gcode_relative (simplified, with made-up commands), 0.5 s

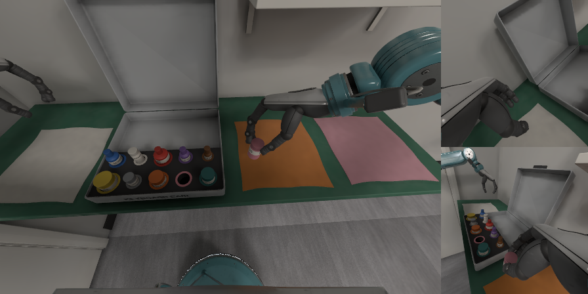R 425 -81 128, -32 40 -86, 78 63 0, 21, tips 15 27 124, 22 63 126, 4 64 125. L 524 437 152, -3 -21 -98, -99 15 0, 43, tips 15 -18 124, 21 -76 126, 4 -76 126. Base. Camera 235 0 374, 59 0 -81, 0 -100 0

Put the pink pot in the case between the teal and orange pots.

T1 G91 G1 X-26.3 Y100.6 Z3.3 A-0.1 B0.1 C13.4 S6.5
